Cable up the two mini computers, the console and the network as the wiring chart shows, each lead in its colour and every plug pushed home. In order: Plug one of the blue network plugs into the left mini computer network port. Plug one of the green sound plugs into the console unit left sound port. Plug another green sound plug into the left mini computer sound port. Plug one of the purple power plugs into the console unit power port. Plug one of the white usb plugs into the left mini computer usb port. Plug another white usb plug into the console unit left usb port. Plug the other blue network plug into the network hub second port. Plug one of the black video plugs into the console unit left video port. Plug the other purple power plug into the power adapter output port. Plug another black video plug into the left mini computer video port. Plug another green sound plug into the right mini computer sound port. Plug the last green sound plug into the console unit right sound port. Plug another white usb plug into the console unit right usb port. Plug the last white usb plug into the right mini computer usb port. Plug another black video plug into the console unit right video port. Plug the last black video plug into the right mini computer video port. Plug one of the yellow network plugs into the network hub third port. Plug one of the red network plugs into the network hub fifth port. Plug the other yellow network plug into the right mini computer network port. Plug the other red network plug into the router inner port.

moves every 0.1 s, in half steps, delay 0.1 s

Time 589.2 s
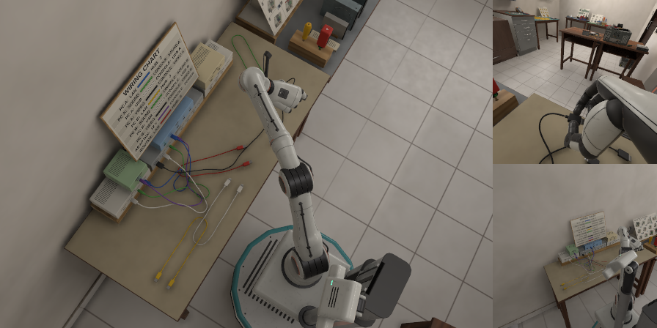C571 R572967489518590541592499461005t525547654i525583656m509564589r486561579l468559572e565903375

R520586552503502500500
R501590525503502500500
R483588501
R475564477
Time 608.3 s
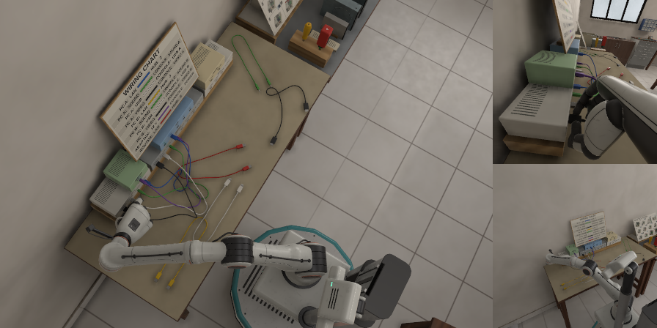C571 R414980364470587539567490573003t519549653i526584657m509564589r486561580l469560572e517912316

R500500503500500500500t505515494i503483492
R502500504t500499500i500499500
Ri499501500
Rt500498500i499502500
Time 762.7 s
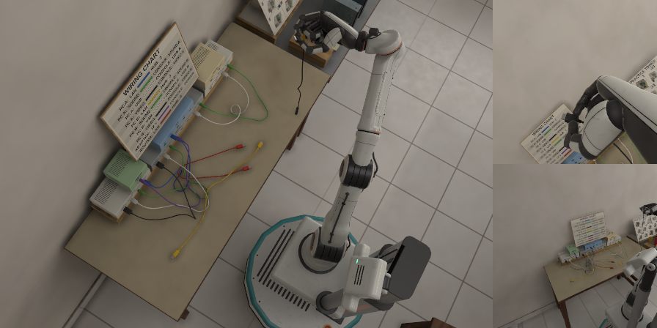C571 R559854476410522462461500592005t525547654i526582657m510564589r485561579l468560572e614893379

R456548459507490487500t501513495i502487493
R453554456508492483500t502515494i503485492
R448558454508494480500
R448562456509496478500
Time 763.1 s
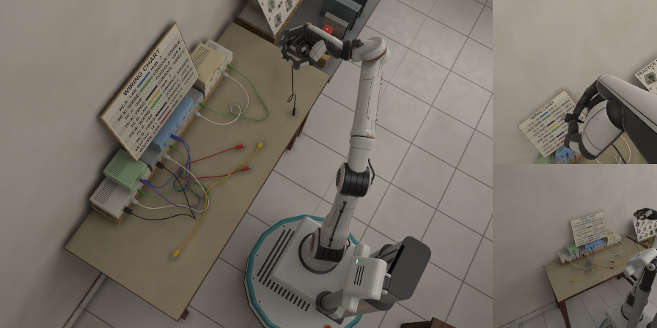C571 R549866467415531457455500589005t525547654i526582657m510564589r485561579l468560572e609887370

R445566462512500478500t501515494
R445570473511506477500
R444572483511514477500
R445574492511522477500
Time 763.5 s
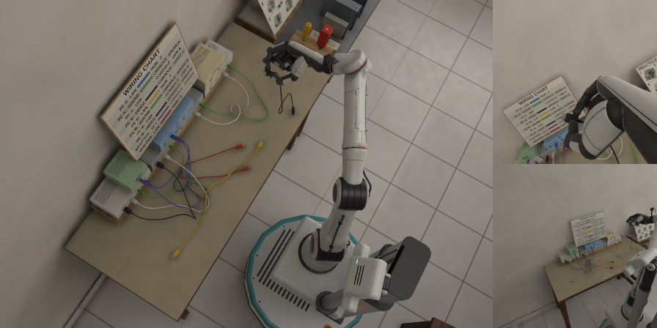C571 R538882460420547462457500590005t525547654i526582657m510564589r485561579l468560572e605882357

R447576495509524476500
R448578497509526476500
R448578497508526477500
R447578495506526476500
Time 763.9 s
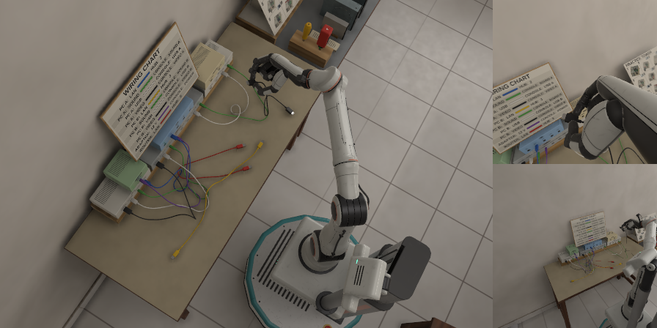C571 R526900461424562478472500596005t525547654i526582657m510564589r485561579l468560572e603879344

R452578490505528477500
R456580486504530479500
R464576480502530483500
R468572476502528486500
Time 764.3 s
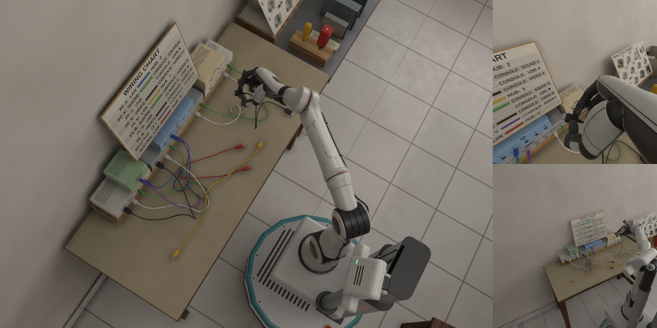C571 R516919459432573493492501600005t525547654i526582657m510564589r485561579l468560572e603879335

R471566475502526486500
R471564478500526486500
R472562480500524486500
R472564480498524487500
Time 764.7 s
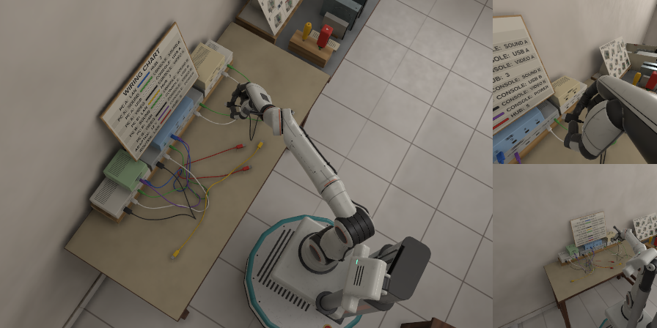C571 R510934454440580506511501599005t525547654i526582657m510564589r485561579l468560572e605879330

R471566478498526487500
R467572477497526486500
R464580474495528485500
R461586477497532486500
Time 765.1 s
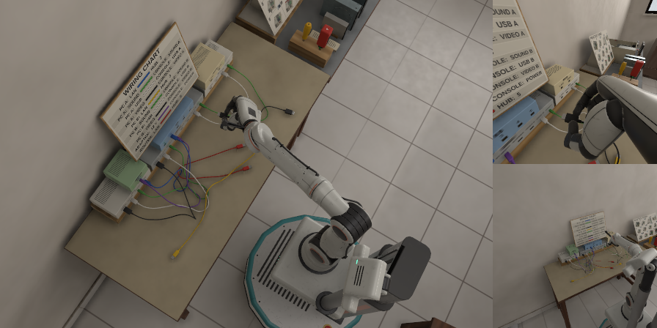C571 R504950450450585515529500596005t525547654i526582657m510564589r485561579l468560572e603878333

R458586480497532489500
R459580486500528492500
R459578491501526493500
R458568499501522496500
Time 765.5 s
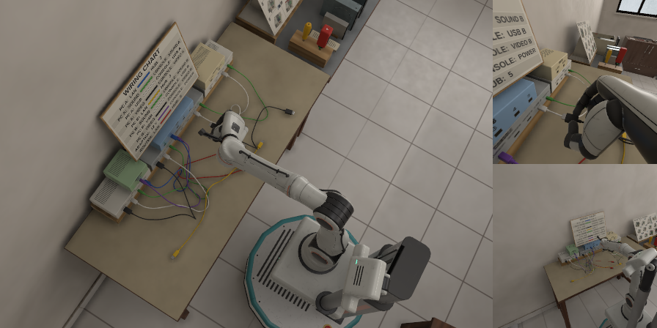C571 R495968446461589525550498587005t525547654i526582657m510564589r485561579l468560572e590880342

R456556506501516499500
R458544513501510499500
R461530518
R474516514500502500500
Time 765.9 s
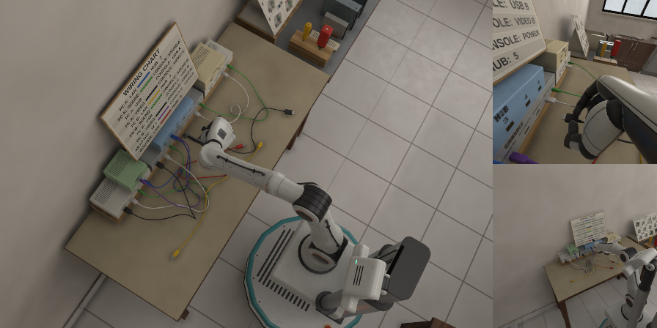C571 R486980448466589530559496580005t525547654i526582657m510564589r485561579l468560572e575885350

R490504505
hold
R503496500t501512495i502488494m500500499
Rt500507497i501492496
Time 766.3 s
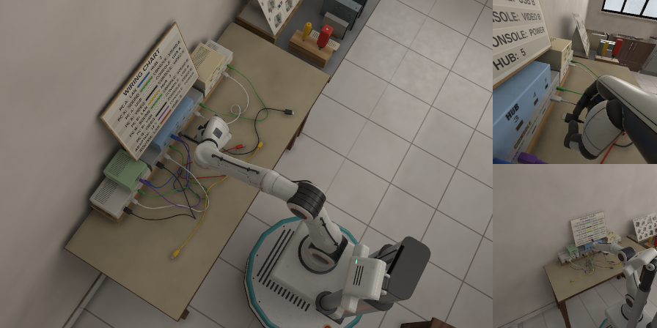C571 R483981450466589530560496580005t525547654i526582657m510564589r485561579l468560572e571887352

Ri501493496
R503498500
R504496501
hold
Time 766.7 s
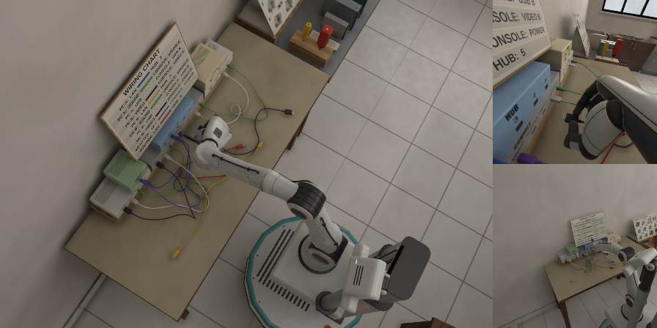C571 R483981450466589530560496580005t525547654i525583657m510564588r485561579l468560572e571887352

hold
hold
R492498506
R481496512501498501500
R475496515
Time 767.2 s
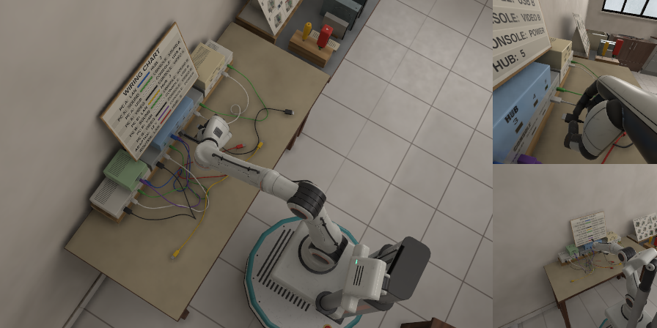C571 R483981451466589530560496580005t525547654i525583657m510564588r485561579l468560572e571888353

R472498515501498501500
R475498515
R479498513500498500500t501506498m500500501
R488496507t501507497i502492496
